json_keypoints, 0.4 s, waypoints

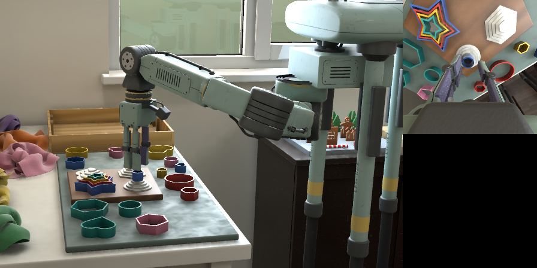R 650 19 101, 1 0 -100, -70 -71 0, 36. Base. Camera 872 1527 547, -24 -94 -24, -97 24 2
{"arm": {"points": [649.0, 18.7, 220.5, 669.3, 38.7, 100.6, 629.9, -1.2, 100.4]}, "base": [0.0, 0.0, 0.000]}

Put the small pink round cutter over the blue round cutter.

{"arm": {"points": [573.4, -112.2, 223.7, 597.6, -84.8, 103.9, 550.4, -139.2, 103.5]}}
